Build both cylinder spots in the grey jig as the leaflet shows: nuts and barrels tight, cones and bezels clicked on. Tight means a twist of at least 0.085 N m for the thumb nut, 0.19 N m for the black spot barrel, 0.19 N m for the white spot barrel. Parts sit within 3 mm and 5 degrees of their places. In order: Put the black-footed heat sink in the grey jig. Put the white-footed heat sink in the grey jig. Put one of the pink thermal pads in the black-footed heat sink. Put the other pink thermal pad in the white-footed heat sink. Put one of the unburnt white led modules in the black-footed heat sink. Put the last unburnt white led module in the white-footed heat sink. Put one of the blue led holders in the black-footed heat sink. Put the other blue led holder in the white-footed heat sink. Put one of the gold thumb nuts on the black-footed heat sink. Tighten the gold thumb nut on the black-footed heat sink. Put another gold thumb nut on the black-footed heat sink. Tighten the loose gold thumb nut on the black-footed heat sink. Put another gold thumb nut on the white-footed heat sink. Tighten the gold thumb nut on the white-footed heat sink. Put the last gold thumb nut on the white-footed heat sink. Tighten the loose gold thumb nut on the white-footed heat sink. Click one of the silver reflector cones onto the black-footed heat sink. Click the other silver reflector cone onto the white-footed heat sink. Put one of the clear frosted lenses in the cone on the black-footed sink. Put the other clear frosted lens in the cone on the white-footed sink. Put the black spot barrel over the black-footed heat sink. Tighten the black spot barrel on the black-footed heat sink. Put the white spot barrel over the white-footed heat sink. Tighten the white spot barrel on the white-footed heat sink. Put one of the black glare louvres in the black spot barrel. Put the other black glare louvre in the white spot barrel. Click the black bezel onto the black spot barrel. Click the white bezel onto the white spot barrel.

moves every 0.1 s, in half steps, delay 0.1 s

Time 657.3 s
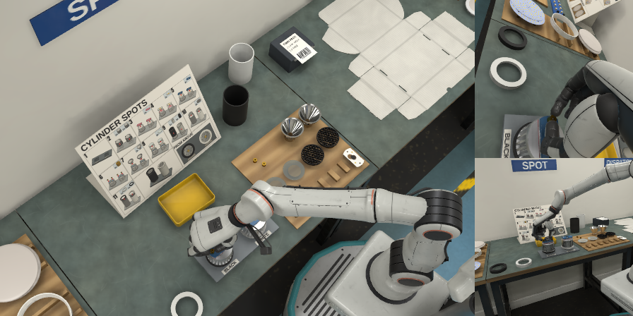C563 R499870359500600500403500475001t524549654i526580657m509562605r486557593l470555584e628779354

Rt501508497i502492496r500500496l501501496
Rt501508497m500500495r500500496l501501496
Ri501492497m500500496r500500496l501501496
Rm500500496r500501496
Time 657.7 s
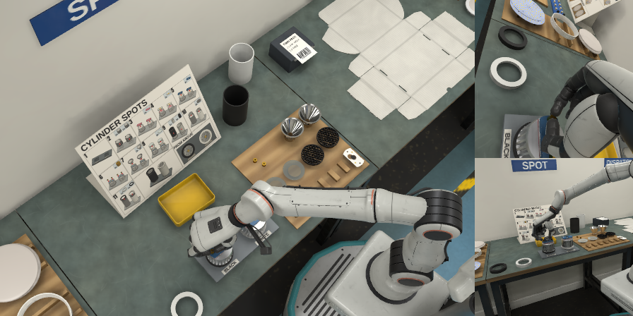C563 R499870359500600500403500475000t525551654i527579656m509562598r486557588l470557579e628779354

Rt501508497i501492496m500500496r500501496l500501497
R504498500500510500500m500500496r500501496l500501497
R504500500500528500500m500500496r500501496l500501497
R504500500500540500500m500501496r500501497l500501497
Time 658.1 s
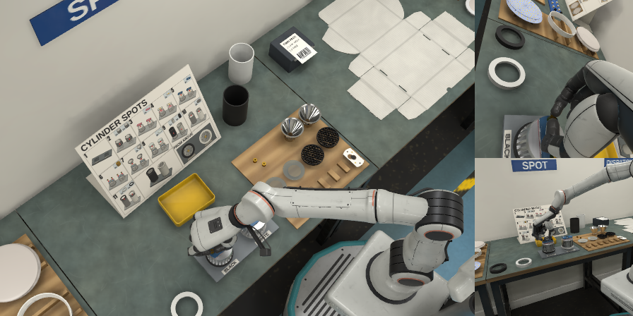C563 R499870359500600500402500481000t524552654i526579656m510562593r486558583l470558575e628779354

R504498500500542500500
R504500500502542501500m500501498r499502498l500501499
R504500500502542501500
R503500499502544501500
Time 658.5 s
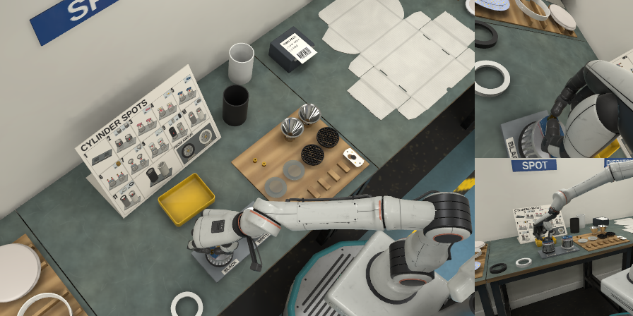C563 R499870359500600500401500513000t524552654i526579656m510564589r486560580l469559573e632778353

R503500499502544501500
R503500499500546500500
R504500500500554500500
R503500499503560499500
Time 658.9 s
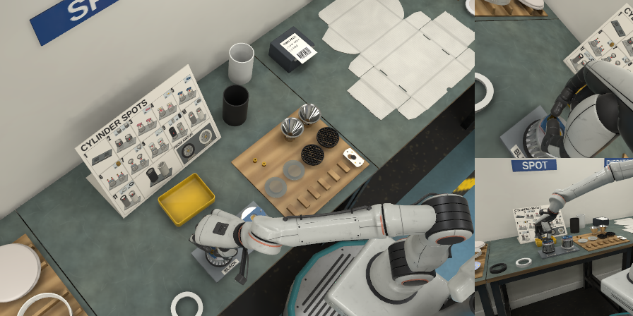C563 R500870359500600499412500547000t524551654i526579656m510564589r486560580l469559572e632778352

R503500499503568499500
R503500499503578499500
R501500498501586498500
R502500496501588498500
